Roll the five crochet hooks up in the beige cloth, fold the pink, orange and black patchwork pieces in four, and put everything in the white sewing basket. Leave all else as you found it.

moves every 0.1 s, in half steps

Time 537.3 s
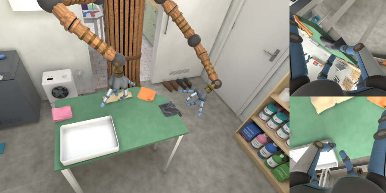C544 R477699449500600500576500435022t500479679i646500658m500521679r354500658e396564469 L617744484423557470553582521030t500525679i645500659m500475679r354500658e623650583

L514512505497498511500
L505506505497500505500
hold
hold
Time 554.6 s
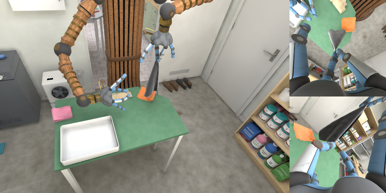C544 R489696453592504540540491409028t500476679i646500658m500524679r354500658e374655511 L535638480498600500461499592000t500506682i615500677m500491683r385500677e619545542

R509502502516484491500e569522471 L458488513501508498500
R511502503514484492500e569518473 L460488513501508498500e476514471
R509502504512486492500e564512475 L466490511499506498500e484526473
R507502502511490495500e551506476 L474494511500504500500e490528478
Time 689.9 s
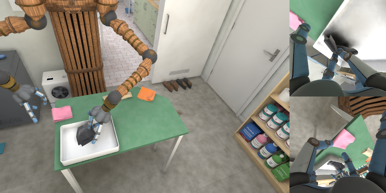C544 R344719437535593513588462530046t500467679i646500657m500533679r354500657e234640487 L435731407446582481577557527000t500509683i616500677m500490684r385500677e526654509

L519514507501500496500
L517516508501500496500
L514516507501500496500
L514516507501500496500
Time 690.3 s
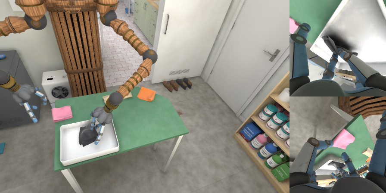C544 R344719437535593513588462530046t500467679i646500657m500533679r354500657e234640487 L439735408448584482579555528000t500509683i616500677m500490684r385500677e527654509

L514518507501500496500
L514518505501500496500
L511516503501500496500
L507510504501500496500e495494491
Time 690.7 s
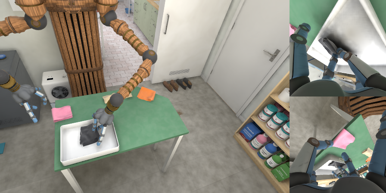C544 R344719437535593513588462530046t500467679i646500657m500533679r354500657e234640487 L442739408451585483581552528000t500509683i616500677m500490684r385500677e526655510

L505506505
hold
hold
hold
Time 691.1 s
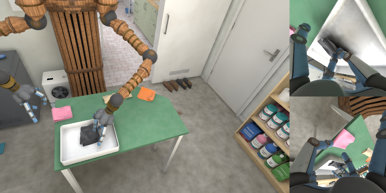C544 R344719437535593513588462530046t500467679i646500657m500533679r354500657e234640487 L442740409452586483581551528000t500509683i616500677m500490684r385500677e526654509

hold
L501500504
L501502504501500498500
L503506503503500495500
L505508503502500493500
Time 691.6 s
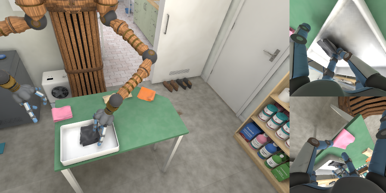C544 R344719437535593513588462530046t500467679i646500657m500533679r354500657e234640487 L442741409453587484582550529000t500509683i616500677m500490684r385500677e526654508

L505508505502500491500
L503508505502500491500
L501506504502500493500
L503504503
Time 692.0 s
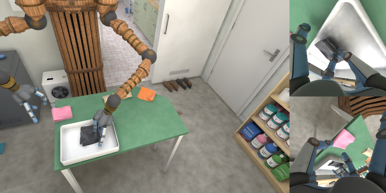C544 R344719437535593513588462530046t500467679i646500657m500533679r354500657e234640487 L443743409458590485585544530000t500509683i616500677m500490684r385500677e525652506

hold
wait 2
Lt500477487
Lt500485490i508500496m500524486r492500496
Lt500499495i517500491m500506493r483500491
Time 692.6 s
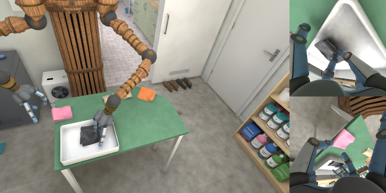C544 R344719437535593513588462530046t500467679i646500657m500533679r354500657e234640487 L443743409459590486585544530000t500509683i616500677m500490684r384500677e525652506

Lt500512499i523500487m500493495r477500486
Lt500512497i522500485m500489495r482500489
Lt500511498m501488496r486500490
Lt500503498m500493500r490500492
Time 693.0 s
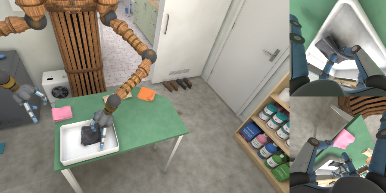C544 R344719437535593513588462530046t500467679i646500657m500533679r354500657e234640487 L443743409459590486585544530017t500519679i640500663m500483678r360500662e525652506

Li505500496m500498501
Lt500498501m500501502r497500497
hold
Li504500496m500501500
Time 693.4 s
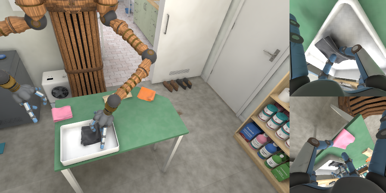C544 R344719437535593513588462530046t500467679i646500657m500533679r354500657e234640487 L443743409459590486585544530019t500519679i643500660m500480679r354500658e525652506

hold
Li503500497
Li505500496
hold
Li503500497
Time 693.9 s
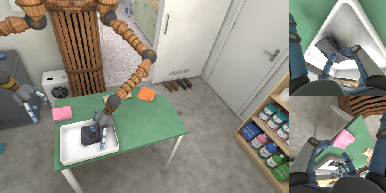C544 R344719437535593513588462530046t500467679i646500657m500533679r354500657e234640487 L443743409459590486585544530018t500519679i645500658m500481679r354500657e525652506

hold
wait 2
L501496504501500498500
L503494503501500496500
L507492504502500493500
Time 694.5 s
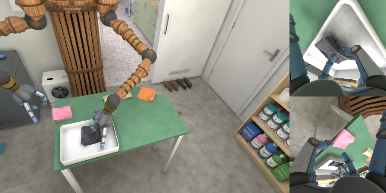C544 R344719437535593513588462530046t500467679i646500657m500533679r354500657e234640487 L444743409460591486586542530018t500519679i646500657m500481679r354500657e524651505

L510490506502500491500
L510486508504500491500
L510484508504500491500e495470483
L510480508504500491500
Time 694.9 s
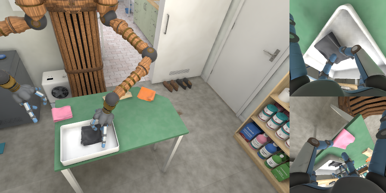C544 R344719437535593513588462530046t500467679i646500657m500533679r354500657e234640487 L446741410466593488588536531018t500519679i646500657m500481679r354500657e525645503

L510476506504500491500
L510472506502500491500
L510470508502500493500
L511466510503500495500
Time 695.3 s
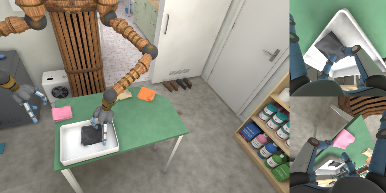C544 R344719437535593513588462530046t500467679i646500657m500533679r354500657e234640487 L448735411472596490590530532018t500519679i646500657m500481679r354500657e525639502

L513460511503498495500
L516454514501498496500e509468502
L517448518e515464508
L517444518501498498500e515464510
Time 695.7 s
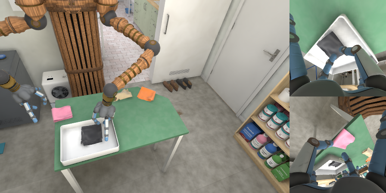C544 R344719437535593513588462530046t500467679i646500657m500533679r354500657e234640487 L451727413475596491591526533018t500519679i646500657m500481679r354500657e528632503

L519446518e513468509
L519448516501498498500e510470508
L517452516501498498500e511472510
L512464513e508480508
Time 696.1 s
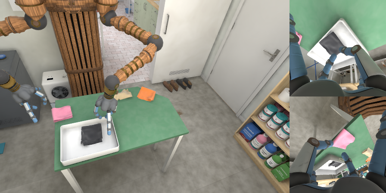C544 R344719437535593513588462530046t500467679i646500657m500533679r354500657e234640487 L455714417478597491590524535018t500519679i646500657m500481679r354500657e532624506

L508478508
L505490505
hold
hold
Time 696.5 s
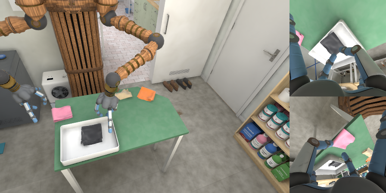C544 R344719437535593513588462530046t500467679i646500657m500533679r354500657e234640487 L456712418478597491591524535018t500519679i646500657m500481679r354500657e533623507

hold
hold
R501500504499500498500 L507498511500498500500t500505500m500495500
R501504504 L513496519500496500500t500511500m500489500
R503510503501500496500 L525494531500496500500t500513500m500487500
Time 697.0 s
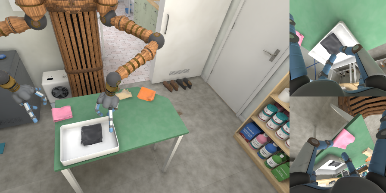C544 R344720437536592513587462530046t500467679i646500657m500533679r354500657e234641487 L457711420478597491590524536026t500523679i646500657m500478679r354500657e534622509

R505514503502500491500 L534492543500496500500
R505518503503500489500 L543490553499494502500e537494554
R502520501503498489500 L549488559499492502500e539486560
R502520501503498489500 L552490563501492502500
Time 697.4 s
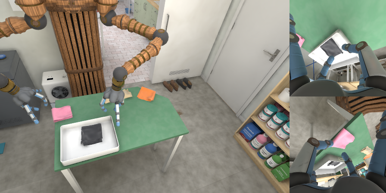C544 R345724437543589515584454530046t500467679i646500657m500533679r354500657e234647491 L466709430478597489588525540045t500532679i646500657m500468679r354500657e542620521

R503522503503500489500 L552490563501492502500
R502522501503500489500 L550488561501492502500
R505522503503500489500 L550490561501492502500e531488568
R505520503503500489500 L552492561500492500500
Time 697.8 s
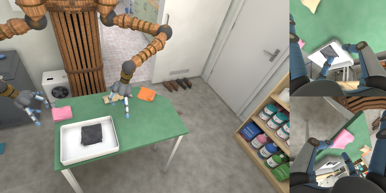C544 R346729437551584518579446529046t500467679i646500657m500533679r354500657e234654495 L477707443477596487585526546045t500532679i646500657m500468679r354500657e550618537

R503520503503500489500e507526511 L552490563500492500500
R502522501503500489500e507526511 L550490563501494502500
R502522501503500489500e509528510 L550490561501494502500
R502522501503500489500e509530510 L550492561501492502500
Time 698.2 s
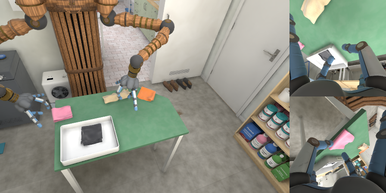C544 R347734437558579520574439527046t500467679i646500657m500533679r354500657e235660498 L488706456477596485582527550045t500532679i646500657m500468679r354500657e555616555

R502522501503500489500 L550492561501492502500
R503520503504500491500 L547496560501492502500
R503516503502500491500 L544500556501492502500
R505514503502500491500 L542504555501492502500e504502569
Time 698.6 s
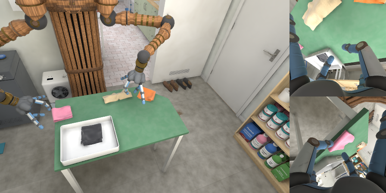C544 R348738437564574522569432526046t500467679i646500657m500533679r354500657e237666501 L498705469477596483578529555045t500532679i646500657m500468679r354500657e557616574

R505514503502500493500 L542508555499492502500e498500571
R505514503502500493500 L539512554499494502500
R505512503502500493500 L537512554499494502500
R502508501502500493500 L539508552498492501500
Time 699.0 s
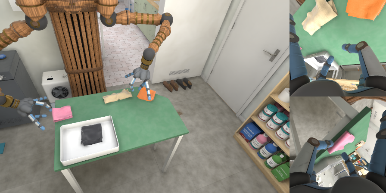C544 R349741438568569524565428525046t500467679i646500657m500533679r354500657e239671502 L507707480476595481575531559045t500532679i646500657m500468679r354500657e557617591

R503514505502500493500 L537512554499492502500e492506569
R503514505502500493500 L537510554499492502500e489502567
R505512503502500493500 L539510554499492502500e485504568
R502512501502500493500e508514498 L537512554499492502500e483510567
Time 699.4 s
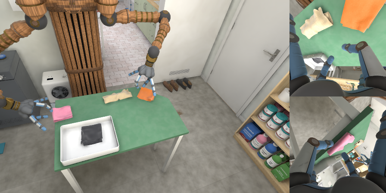C544 R350744438571565525561424523046t500467679i646500657m500533679r354500657e241675504 L515710492476594478570533563045t500532679i646500657m500468679r354500657e553618607

R502512501502500493500e511516501 L539512552499492502500e480508565
R505512503502500493500e512518505 L539510552497492503500e478506564
R505514503502500493500e512518505 L537512554499492502500
R503512503502500493500e509516504 L535512553499494502500
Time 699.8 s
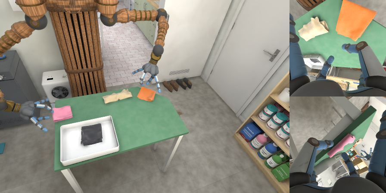C544 R351747438575561527557421522046t500467679i646500657m500533679r354500657e243679505 L524712503475593474566536566045t500532679i646500657m500468679r354500657e548620622

R503510503502500493500e509516504 L531510547499494502500
R505508503501500496500e507512502 L528510542498494501500
R505506503501500498500e506508500 L523510537498496501500
R505506505e504506499 L515512533499496502500
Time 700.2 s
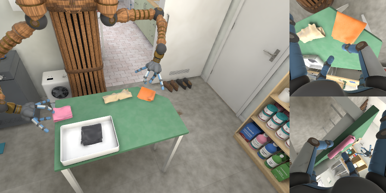C544 R352749439577558527554418521046t500467679i646500657m500533679r354500657e245681505 L530715512475593472563538568045t500532679i646500657m500468679r354500657e543621632

R505504505e504504499 L512512530e487490522
R505502503e502502499 L512510528498498501500e494458510
R505502503e501502498 L511508526498498501500e499440502
R505504503e501502498 L509510527499498502500e498442499
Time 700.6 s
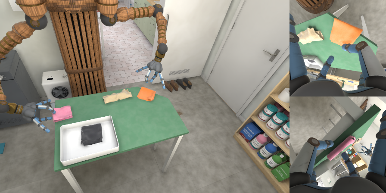C544 R354749440577557528554418520046t500467679i646500657m500533679r354500657e245682505 L533718518474592470561540569045t500532679i646500657m500468679r354500657e541615636

R505502503e502502499 L510510528499498502500e498448499
R505500503e502502499 L512510528498498501500e498454499
R505502503e502502499 L512510528498498501500e498458499
R505502503e502502499 L510510528497498503500e497464497
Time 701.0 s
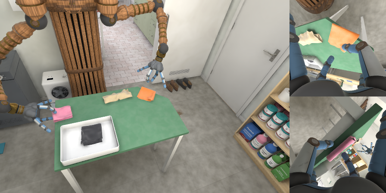C544 R355750440577558528554418520046t500467679i646500657m500533679r354500657e246683505 L535720523473591468559541569045t500532679i646500657m500468679r354500657e540604636

R505502503e502502499 L509510527e497468497
R503502503e502502499 L509508525498498501500e497474497
R503502503e502502499 L506506521e497480497
R503500503e500502500 L504504515e499486496
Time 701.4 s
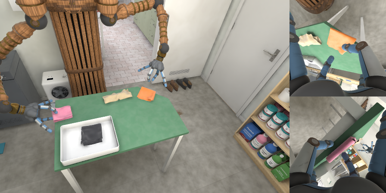C544 R356751440577558527554418520046t500467679i646500657m500533679r354500657e246683505 L538722528473590467558543569045t500532679i646500657m500468679r354500657e539599636

L503502510e501494496
Le501498498
L499500502
Le501500498
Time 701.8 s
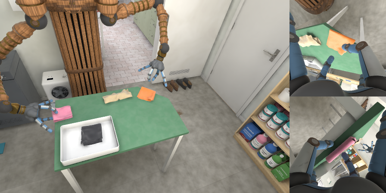C544 R357751441577558528554418520046t500467679i646500657m500533679r354500657e246683505 L538723530473590467558543569045t500532679i646500657m500468679r354500657e539598636

hold
L499498502499500502500
hold
R496500501 L499498502500500500500
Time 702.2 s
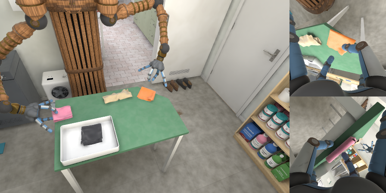C544 R357751441577558528554418520046t500467679i646500657m500533679r354500657e246683505 L538723530472590466557544569045t500532679i646500657m500468679r354500657e539599636

hold
hold
hold
R501504502
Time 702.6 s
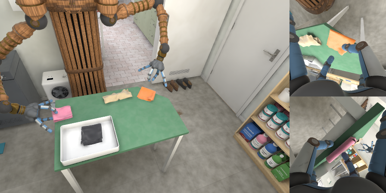C544 R356751440577558528554418520046t500467679i646500657m500533679r354500657e246683505 L538723530472590466557544569045t500532679i646500657m500468679r354500657e539598636

R502510501
R502514501
R501514502
R501512502
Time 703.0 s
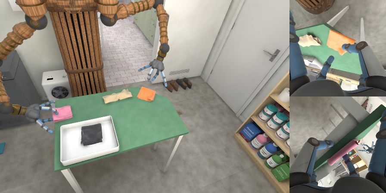C544 R357754440577557528554418520046t500467679i646500657m500533679r354500657e247685505 L538723530472590466557544569045t500532679i646500657m500468679r354500657e539598636

R499510502
R499510502
R499508502
hold
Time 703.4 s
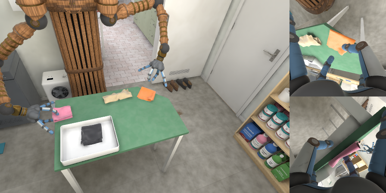C544 R357756441577557528554418520046t500467679i646500657m500533679r354500657e248686505 L538723530472590466557544569045t500532679i646500657m500468679r354500657e539598636

R498502501
hold
hold
R496498501
R492498500
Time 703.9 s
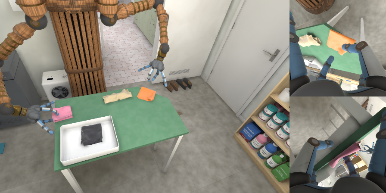C544 R357756441577558528554418520046t500467679i646500657m500533679r354500657e248686505 L538723530472590466557544569045t500532679i646500657m500468679r354500657e539598636

R489500499
R491500498
R491498498
R489498499
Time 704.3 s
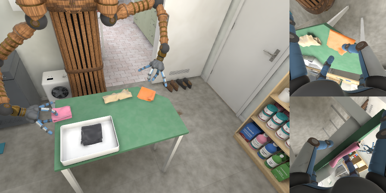C544 R355756440577558528554418520046t500467679i646500657m500533679r354500657e248686505 L538723530472590466557544569045t500532679i646500657m500468679r354500657e539598636

R489500497e498494499
R491498498e497494497
R494496500e498496499
R496494499e498498501
